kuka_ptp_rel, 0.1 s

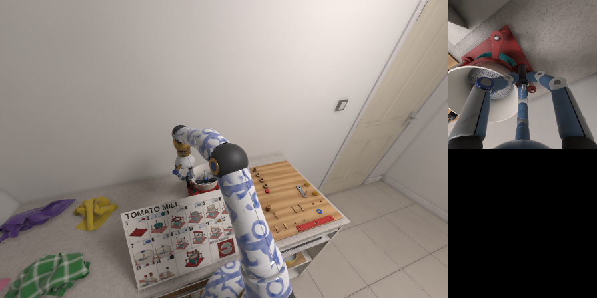R joints -4 39 16 70 -9 72 -10, 601 143 1068, 1 4 -100, 87 49 3, 17, tips 0 -16 146, 15 8 147, -14 9 146. Torso joints 579. Base. Camera 24 125 1621, 78 -24 -57, -30 -96 0

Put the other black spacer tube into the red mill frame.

PTP_REL {A1 0.00, A2 -0.28, A3 0.03, A4 -0.78, A5 0.09, A6 1.05, A7 -0.11}
GRIP(22.8)
